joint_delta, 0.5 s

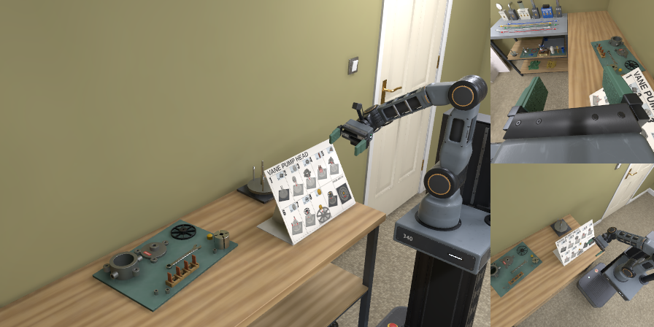R joints 86 -11 133 80 77 51, 260 -286 400, 96 -3 -26, 0 -99 14, 94. Torso joints 572. Base. Camera 1637 565 1097, -65 -63 -43, -69 72 -2

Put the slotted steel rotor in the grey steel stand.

R498500500500498500500 B626500500
